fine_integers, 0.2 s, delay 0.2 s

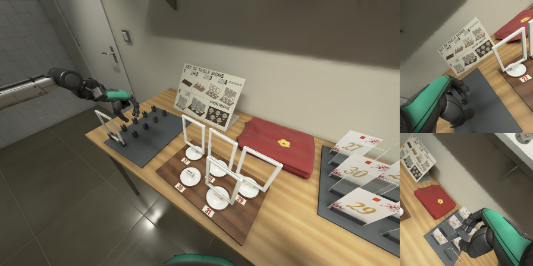R 239 -471 454, 1 0 -100, 98 -21 1, 22, tips 15 28 124, 24 65 125, 6 65 125, -10 40 66, -21 39 59. L 536 316 226, 5 -3 -100, -88 47 -6, 26, tips 15 -26 124, 24 -67 126, 7 -67 125, -10 -40 66, -22 -39 60. Base. Head 4 41. Camera 98 7 565, 73 6 -68, 8 -100 0
23876,-47077,45357,24419,19694,127,2193,1469,2828,12394,2399,6504,12539,602,6540,12518,-991,3991,6579,-2140,3901,5933,53601,31625,22615,-16033,26662,-833,2573,1510,-2645,12396,2424,-6718,12580,668,-6718,12507,-1021,-4032,6633,-2156,-3892,5952,0,0,0,759,7185

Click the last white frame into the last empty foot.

23895,-47111,45382,24419,19698,123,2216,1473,2808,12397,2418,6498,12555,601,6557,12525,-994,3996,6580,-2082,3891,5878,56731,41283,22735,-16028,26640,-799,2599,1503,-2656,12395,2413,-6699,12557,670,-6724,12504,-1032,-4020,6567,-2086,-3903,5895,2,-11,3,759,7185
